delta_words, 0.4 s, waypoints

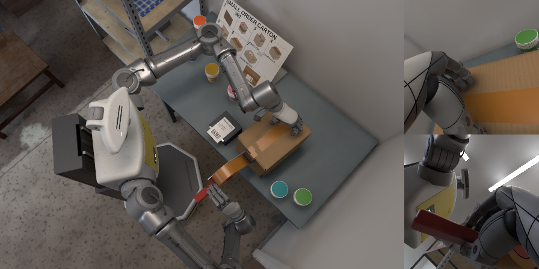R -50 1236 170, -58 -2 81, -16 -98 -13, 17, tips 15 31 134, 26 62 135, 7 66 135, -11 70 131. L 255 1155 406, 1 100 -2, -91 2 41, 77, tips 11 -5 134, 25 -98 135, 6 -98 135, -11 -98 131. Base. Camera 1374, -7 95 32, 100 7 0

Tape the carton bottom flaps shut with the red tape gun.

R right 3 down 31 away 3 tipaway 1 tipright 1 close 15t491532487i497488496m499489495r500494498 L down 9 away 1 tipnear 1 tipright 1 close 2t500498500i500500500m500499500r500500500 B500500500
